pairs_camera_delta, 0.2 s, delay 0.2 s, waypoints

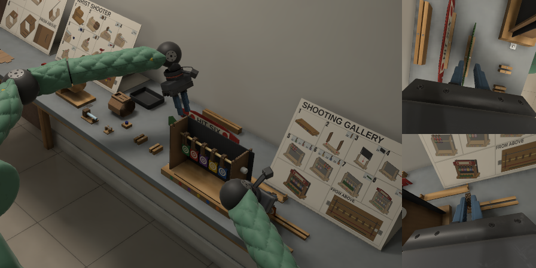R 205 186 1535, 54 12 83, 73 42 -54, 11. L -62 -85 1859, 23 91 35, -68 41 -61, 24. Base. Camera 1124, 4 -81 -58

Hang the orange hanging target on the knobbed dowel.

R: position x=+3 y=-49 z=-35 rotation rx=+0.1 ry=-0.6 rz=+0.0 grip=-11 | L: position x=+0 y=+0 z=+0 | base forward=+0 left=+0 turn_left=+0.0
